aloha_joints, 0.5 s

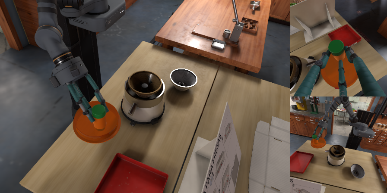R joints 97 -36 38 107 86 33 14, 422 -547 217, 68 -24 -69, 6 -93 37, 53. Torso joints 807. Camera 738 -919 835, -24 63 -74, 90 42 7
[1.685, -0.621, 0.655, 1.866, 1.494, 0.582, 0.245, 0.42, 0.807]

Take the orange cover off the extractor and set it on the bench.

[1.654, -0.542, 0.971, 1.824, 2.146, 0.679, -0.370, 0.35, 0.807]
